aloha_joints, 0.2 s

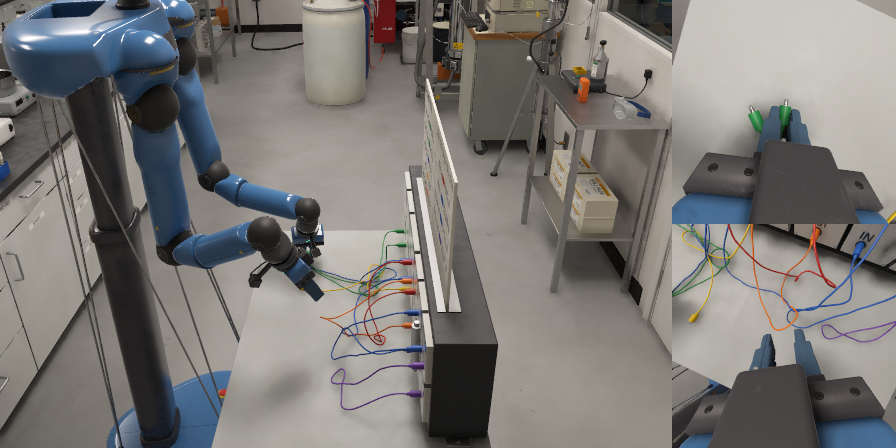R joints 39 -6 126 28 -104 -54, 409 -353 200, 46 21 -86, 42 -91 0, 28. L joints -30 6 80 -21 -100 121, 413 113 17, -2 42 -91, 100 4 0, 14. Torso joints 809. Base. Camera 366 -1627 1094, 7 87 -49, 100 -9 -3
[-0.530, 0.105, 1.404, -0.373, -1.743, 2.116, 0.14, 0.681, -0.107, 2.195, 0.483, -1.809, -0.934, 0.29, 0.809, 0.000, 0.000, 0.000]

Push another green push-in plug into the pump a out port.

[-0.527, 0.099, 1.457, -0.378, -1.783, 2.092, 0.00, 0.681, -0.108, 2.196, 0.483, -1.809, -0.934, 0.29, 0.809, 0.000, 0.000, 0.000]
